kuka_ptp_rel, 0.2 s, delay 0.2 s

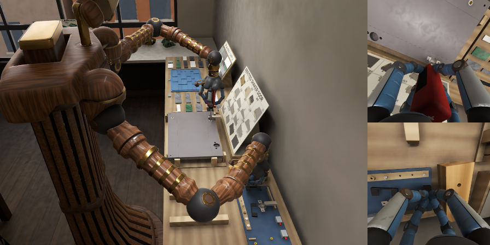R joints 53 65 -90 97 71 -85 10, 695 -230 71, 3 17 -99, 83 55 12, 7, tips 0 -14 177, 12 0 177, 2 13 177, -11 0 177. L joints 56 99 -104 107 96 -74 18, 656 314 203, -1 -1 -100, -86 51 0, 35, tips 0 30 177, 29 -3 176, 0 -25 175, -26 0 176. Torso joints 400. Base. Camera 181 -1121 1097, 17 80 -57, 98 -21 -1

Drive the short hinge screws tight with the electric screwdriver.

R: GRIP(3.8)
L: PTP_REL {A1 -0.15, A2 0.00, A3 -0.02, A4 -0.20, A5 0.15, A6 -0.18, A7 0.27}
L: GRIP(20.6)
L: SET_thumb({thumb_x 0.0, thumb_y -0.9, thumb_z -1.6})
L: SET_index({index_x 0.9, index_y -1.9, index_z 0.5})
L: SET_middle({middle_x 0.5, middle_y -0.1, middle_z 1.7})
